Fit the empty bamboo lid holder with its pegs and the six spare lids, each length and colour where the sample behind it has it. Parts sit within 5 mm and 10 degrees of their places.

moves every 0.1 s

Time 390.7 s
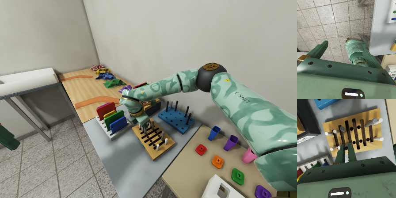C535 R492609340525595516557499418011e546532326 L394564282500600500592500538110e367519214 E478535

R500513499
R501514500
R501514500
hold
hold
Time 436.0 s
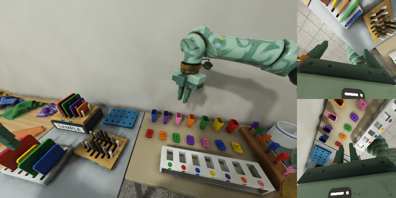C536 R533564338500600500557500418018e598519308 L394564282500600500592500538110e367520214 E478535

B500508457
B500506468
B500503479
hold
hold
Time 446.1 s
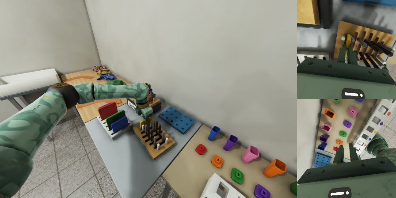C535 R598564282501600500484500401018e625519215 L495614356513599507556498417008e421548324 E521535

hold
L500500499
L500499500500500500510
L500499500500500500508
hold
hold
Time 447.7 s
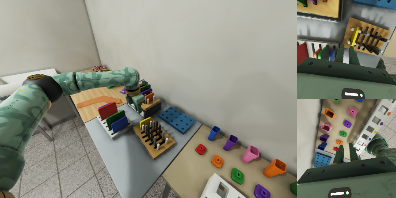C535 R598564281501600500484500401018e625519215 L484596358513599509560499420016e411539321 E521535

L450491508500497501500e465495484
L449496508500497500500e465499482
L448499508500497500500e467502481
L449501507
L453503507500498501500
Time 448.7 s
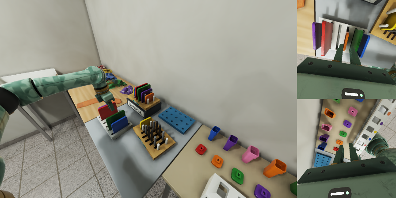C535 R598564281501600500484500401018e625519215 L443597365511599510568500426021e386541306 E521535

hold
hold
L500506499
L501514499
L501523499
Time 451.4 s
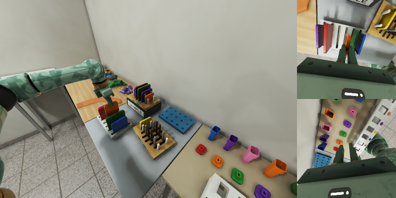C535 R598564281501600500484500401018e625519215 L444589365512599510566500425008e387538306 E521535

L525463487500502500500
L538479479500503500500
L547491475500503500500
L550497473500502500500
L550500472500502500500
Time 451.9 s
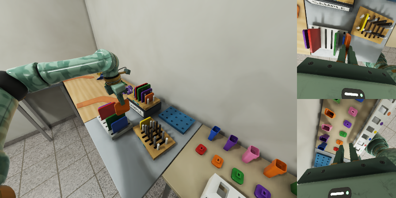C535 R598564281501600500484500401018e624519215 L466579352511599510563501422008e394532311 E521535

L550500472500502500500
L550500473500502499500
L551499473499503499500
L551499472
L550499472500502500500
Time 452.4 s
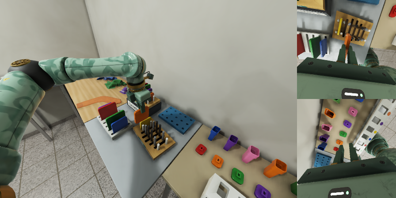C535 R598564281501600500484500401018e624519215 L493579337511599509560500420008e412528320 E521535

L550500473500502499500
L549502474500503499500
L542512477
L532523482500502499500
L517526490500502499500
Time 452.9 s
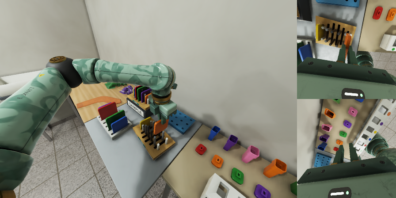C535 R598564281501600500484500401018e624519215 L514585325512599508556500417008e433527324 E521535

L506522497
L500513500
hold
hold
hold
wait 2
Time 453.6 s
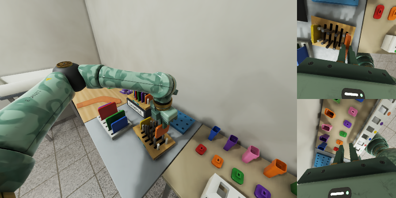C535 R598564281501600500484500401018e624519215 L515590325513599508556500417008e434531325 E521535

hold
hold
L499500500
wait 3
L499504499499500500500
L499509498498500500500
L499517499498500500500
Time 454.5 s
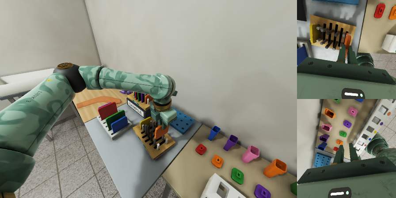C535 R598564281501600500484500401018e624519215 L514592325512599507556499417008e434532325 E521535

L499524499
L500528499
L500528499
L500523500
L499516500
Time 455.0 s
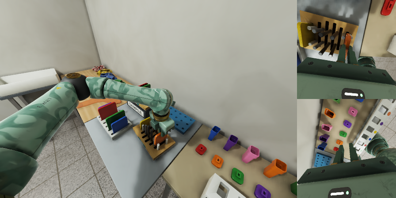C535 R598564281501600500484500401018e624519215 L514606325512599506556498417008e435541326 E521535

L500507499
hold
hold
hold
L500503500
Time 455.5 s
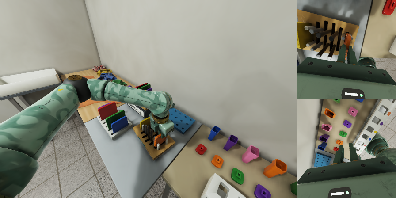C535 R598564281501600500484500401018e624519215 L514608325513599506556498417008e435542326 E521535

L500508500500500499500
L500510499
L499509499
L499509499
L500509500
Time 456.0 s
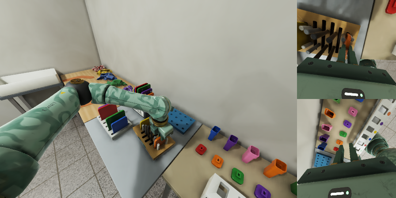C535 R598564281501600500484500401018e624519215 L514613325513599506556497417008e435545326 E521535

L500505500
hold
hold
hold
L499500500
L499499500501500500510
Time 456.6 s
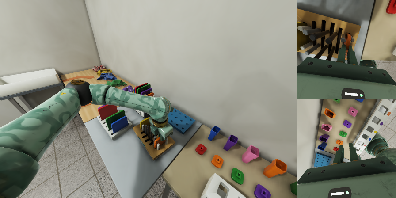C535 R598564281501600500484500401018e624519215 L514614325514599506556497417008e435546326 E521535

L500499500501500500508
L500499499
hold
hold
hold
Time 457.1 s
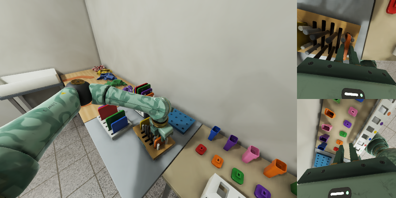C535 R598564281501600500484500401018e624519215 L514613325514599506556498417016e435546326 E521535

hold
hold
hold
L500492500
L500483500
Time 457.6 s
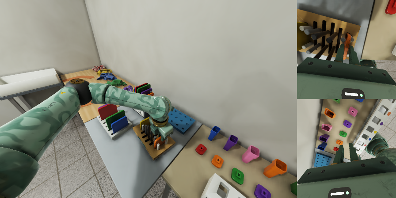C535 R598564281501600500484500401018e624519215 L514611325514599506556498417016e435545326 E521535

L499476500500499500500
L496472501
L486468506500498500500
L475466510500497500500
L464474514500496501500
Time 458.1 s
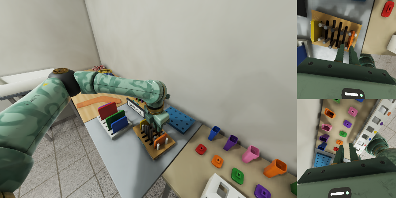C535 R598564281501600500484500401018e624519215 L507596328514599507559498419016e428536325 E521535

L456485518500496501505
L452494520501497501500
L451498520500498500500
L451499520500497501500
L451500520500497501500
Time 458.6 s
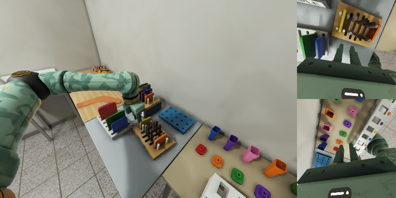C535 R598564281500600500484500401018e625519215 L482593339512599508564499423021e406535318 E521535

L451500520501497501500
L451501520
L454503519500498501500
L459505517500497501500
L471508512
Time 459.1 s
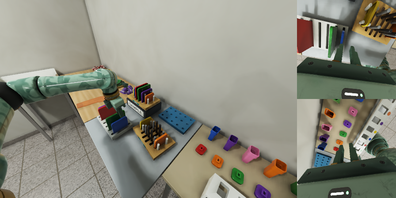C535 R598564281501600500484500401018e625519215 L459595350511599509567499426021e389539309 E521535

L483509507501498500500
L493506503
hold
hold
hold
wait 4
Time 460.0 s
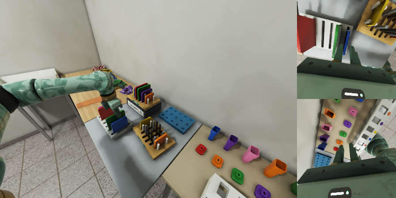C535 R598564281501600500484500401018e624519215 L456597351511599510568500426021e387540307 E521535

L501507499
L501515499
L500521499
L500522499
L500520499
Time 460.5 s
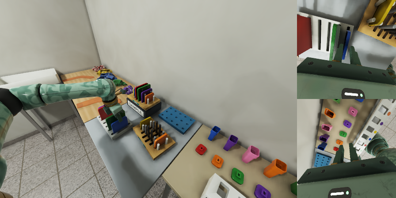C535 R598564281501600500485500401018e625519215 L456606351511599510568500426021e387543307 E521535

L500516500e503502502
L500508500
hold
L499500499
L500500499500500500479
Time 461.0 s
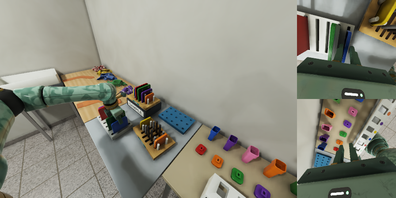C535 R598564281501600500484500401018e625519215 L456610351511599510568500426021e388544307 E521535

hold
L500499500
hold
hold
hold
L500492499
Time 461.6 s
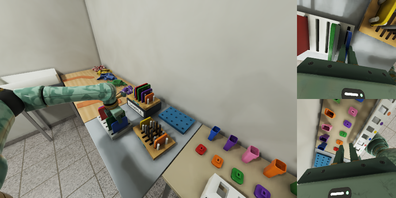C535 R598564281501600500484500401018e625519215 L456610351511599510568500426008e388544308 E521535

L500485499
L500479499
L500475499
L503468500500502500500
L509462500500503500500
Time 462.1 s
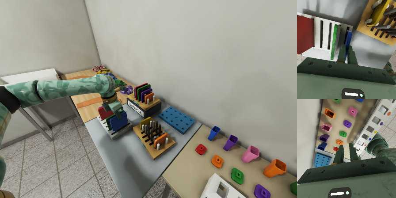C535 R598564281501600500484500401018e625519215 L457598351512599510567500426008e387540307 E521535

L520461499500504500500
L531464499500504500500
L541473499500504500500
L547484499500504500500
L550493499500504500500
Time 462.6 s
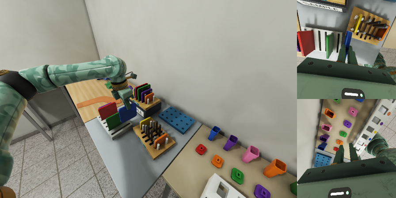C535 R598564281501600500484500401018e625519215 L474582350512599509562500421008e400533315 E521535

L550499498500503500500
L547503498500503499500e539494515
L542505498500503499500
L530507499500503499500
L517509499
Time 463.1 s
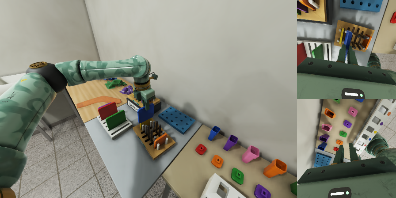C535 R598564281501600500485500401018e624519215 L496584349512599508557500418008e419530323 E521535

L507506499501502499500
hold
L500500500500500500500
hold
hold
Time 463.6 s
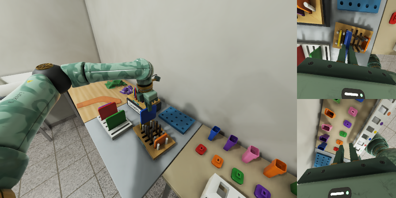C535 R598564281501600500484500401018e624519215 L498586349513599508556500417008e421532323 E521535

L499499499
hold
L499502500
L500506501499500500500
L500513501
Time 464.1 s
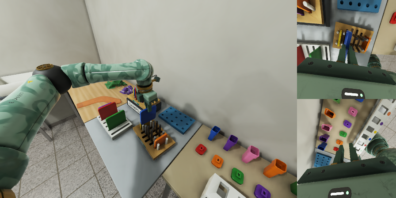C535 R598564281501600500484500401018e624519215 L498587349513599508556499417008e421532323 E521535

L500520500
L500526499
L499528499
L499525499
L500519500
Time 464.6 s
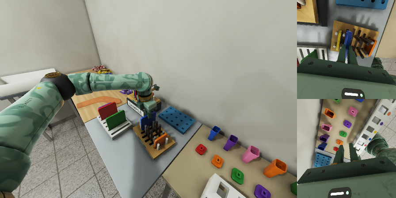C535 R598564281501600500484500401018e624519215 L498600349513599507556499417008e421539324 E521535

L500511500
hold
hold
hold
hold
L500504500499500499500
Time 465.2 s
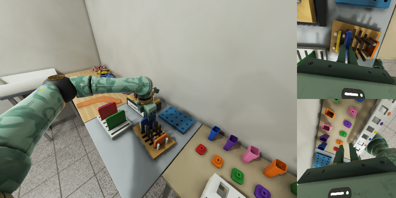C535 R598564281501600500484500401018e624519215 L498603350513599507556499417008e421541324 E521535

L499508500
L499510499500500499500
L500510499
L500509499
L500508500
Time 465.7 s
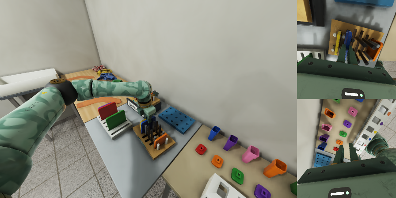C535 R598564281501600500484500401018e624519215 L498608350514599507556498417008e421544324 E521535

L500505500
hold
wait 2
L500500499
L500499499500500500510
L500499499500500500508
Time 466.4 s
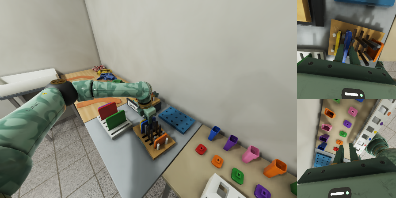C535 R598564281501600500484500401018e624519215 L498609349514599507556498417018e421545324 E521535

hold
L499499500
hold
hold
hold
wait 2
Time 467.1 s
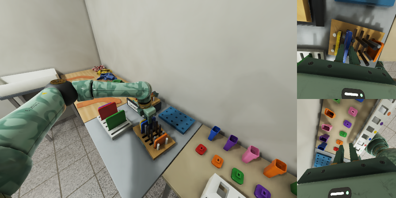C535 R598564281501600500484500401018e624519215 L498609350514599507556498417016e421545324 E521535

L500491499
L500483500
L497476501500499500500
L492473503
L478474510500498500500
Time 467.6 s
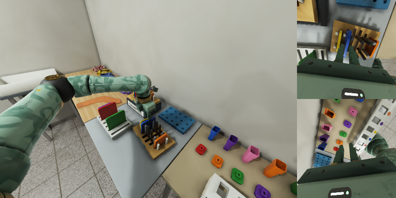C535 R598564281501600500484500401018e624519215 L497600350514599507556498417016e419540324 E521535

L463478517500497500500
L454487520500497501500
L451494522500497501505
L450498522
L450500522500498501500
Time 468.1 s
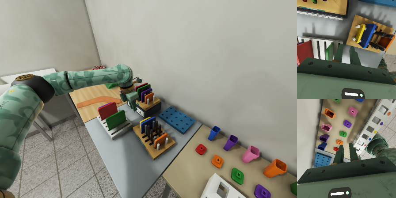C535 R598564281500600500484500401018e624519215 L474593361513599508560498420021e404539318 E521535

L450500522500497501500
L451500522501497500500
L450500523501497500500
L450500523
L450500522500498501500
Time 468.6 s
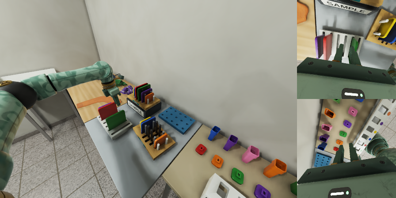C535 R598564281501600500484500401018e625519215 L448593374513599509564499423021e394541312 E521535

L451500522500498501500e494499496
L454502521501497501500e495499496
L458504519
L469508513501498501500
L482509508500498500500
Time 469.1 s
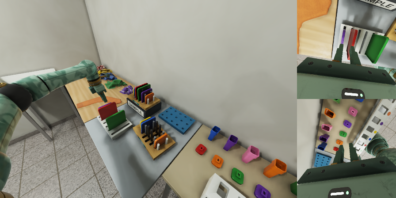C535 R598564281501600500484500401018e625519215 L425596384512599510567500426021e392542311 E521535

L493506504
L498501501
hold
hold
L501506501
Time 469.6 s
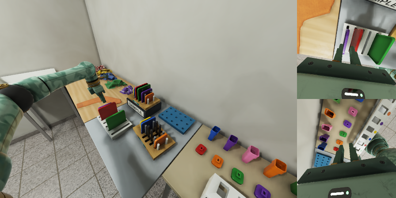C535 R598564281501600500484500401018e625519215 L423597385511599510568499426021e392543311 E521535

L502513503
L502520502500499500500
L500522500
L499521499
L500516500
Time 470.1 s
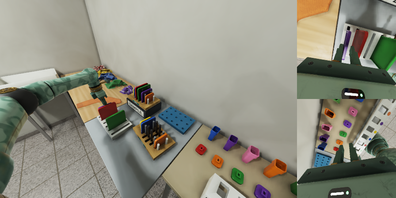C535 R598564281501600500485500401018e625519215 L424607386511599510568499427021e393546312 E521535

L500508500
hold
hold
L500500499500500500479
hold
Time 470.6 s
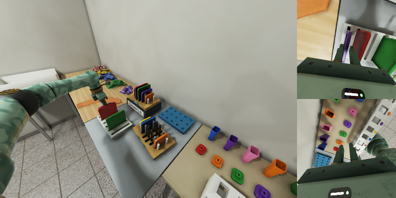C535 R598564281501600500484500401018e625519215 L424609386511599510568499427008e394547312 E521535

hold
hold
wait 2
L500492500
L500483500
L500476500
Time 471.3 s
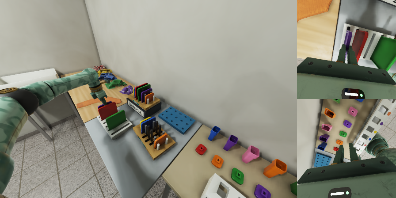C535 R598564281501600500484500401018e625519215 L424605386511599510568499427008e393546312 E521535

L500471499
L500463499500501500500
L500454500500502500500
L501447499500502500500e503478501
L505447497500502500500e504476500
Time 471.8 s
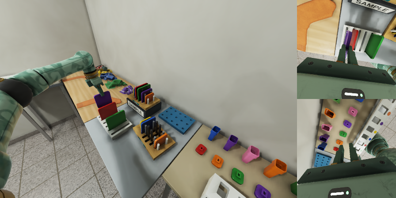C535 R598564281501600500484500401018e624519215 L424582386512599510567500426008e393538312 E521535

L516456490500502500500
L529469482500502501500
L539485476500502501500
L545495472500502500500
L547500470500502499500
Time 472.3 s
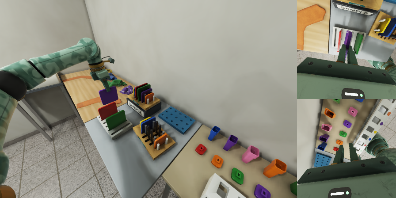C535 R598564281501600500484500401018e624519215 L439571376511599510564501423008e393532311 E521535

L548500470499502499500
L549500470499502499500
L549500470500502499500
L548500470500502500500
L548500470499502500500
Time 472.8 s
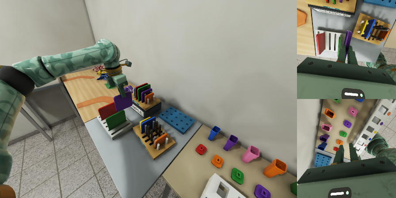C535 R598564281501600500484500401018e625519215 L467571359511599510561501421008e399530314 E521535

L548500470499502499500
L548500470500502499500
L548499470500502499500e527489510
L547499471500502500500e532488510
L547499471500502500500e534488509
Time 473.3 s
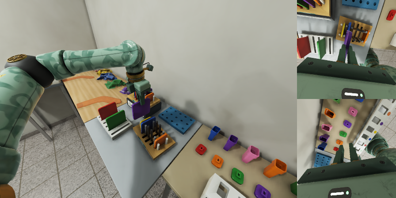C535 R598564281501600500484500401018e624519215 L492571343512599509559500419008e413525319 E521535

L546501471500502499500
L543506473500502499500
L538511477500502499500
L524516485
L510517493500501499500
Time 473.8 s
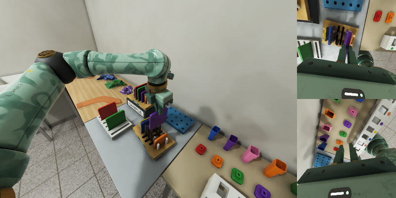C535 R598564281501600500485500401018e624519215 L510577332513599509556500417008e429523323 E521535

L502511497
L500503499
hold
hold
L499507500498500500500
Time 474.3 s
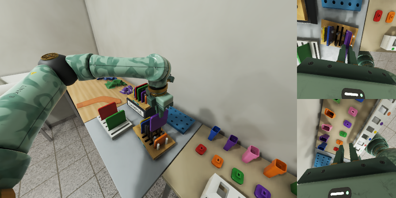C535 R598564281501600500484500401018e624519215 L511579331513599508556500417008e430524323 E521535

L498515500497500500500
L499525500
L500532499
L500537499
L500537499
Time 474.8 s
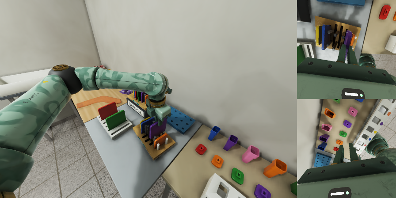C535 R598564281501600500484500401018e624519215 L510595331513599506556498417008e430533325 E521535

L500531499
L499521499
L499510499
hold
L500500500
hold
L500500500
